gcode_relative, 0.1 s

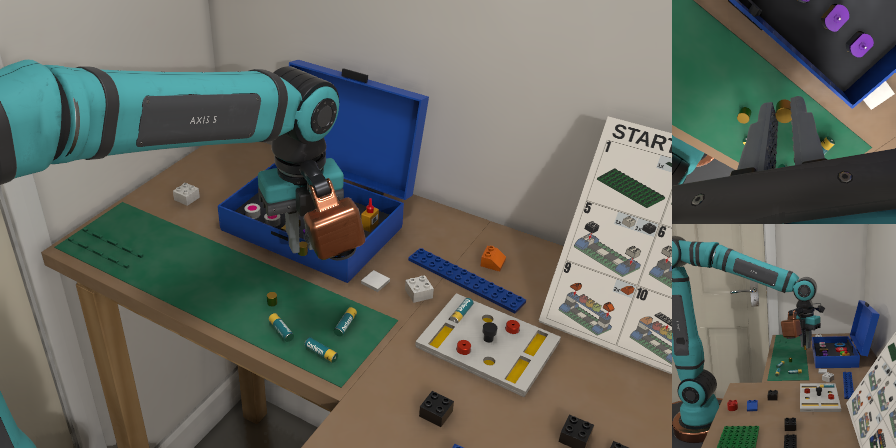R 549 -61 861, 0 1 -100, 81 -59 -1, 14. Camera -196 -624 1582, 67 45 -59, 56 -83 0

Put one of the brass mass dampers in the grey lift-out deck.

G91 G1 X7.2 Y-27.1 Z0.5 A0.0 B0.1 C0.7 S7.6
